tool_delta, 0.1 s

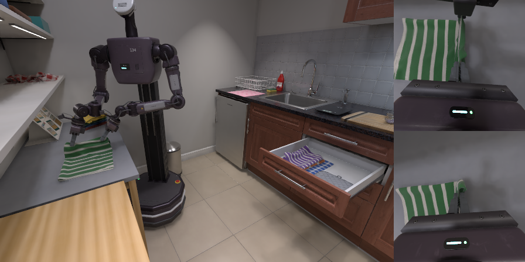R -743 490 996, -35 90 -25, -42 8 90, 3. L -599 491 1066, -57 75 -33, -42 8 90, 3. Base. Camera 1356, -1 39 92, 100 2 0

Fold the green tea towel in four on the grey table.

R504485494498500499497 L507485495499500499499 B500500500
